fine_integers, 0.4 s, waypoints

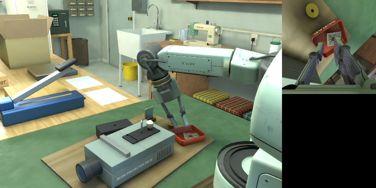R 576 -343 75, -33 -27 -91, -70 -57 43, 24. Base. Camera 173 327 471, 61 -71 -36, -75 -66 2
57613,-34330,7516,24682,-11748,-2642,2399,0,0,0

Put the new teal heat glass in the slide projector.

60106,-34698,10084,24514,-13886,-2541,2400,-10,2,-1
